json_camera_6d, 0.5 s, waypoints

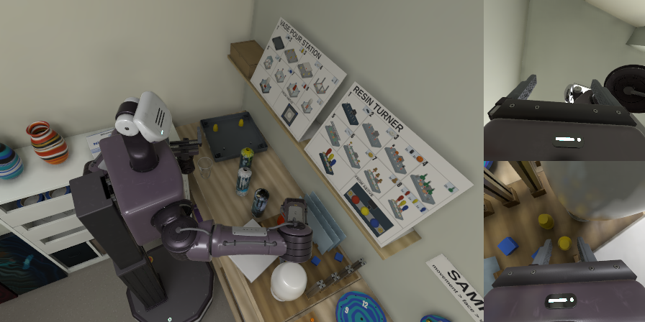R 197 428 1135, -1 89 45, -98 9 -19, 50. L -225 -112 1023, 9 -62 -78, -98 9 -19, 110. Base. Camera 1174, 9 -62 -78
{"right": {"position": [0.197, 0.428, 1.135], "rotation": [0.210, 0.440, -0.873, -0.978, 0.089, -0.190], "gripper": 0.050}, "left": {"position": [-0.225, -0.112, 1.023], "rotation": [-0.185, -0.777, 0.601, -0.979, 0.089, -0.186], "gripper": 0.110}, "base": [0.000, 0.000, 0.000]}

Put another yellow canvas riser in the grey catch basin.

{"right": {"position": [0.196, 0.439, 1.149], "rotation": [0.211, 0.440, -0.873, -0.978, 0.091, -0.190], "gripper": 0.010}, "left": {"position": [-0.225, -0.112, 1.023], "rotation": [-0.184, -0.778, 0.601, -0.979, 0.089, -0.186], "gripper": 0.110}, "base": [0.000, 0.000, -0.001]}
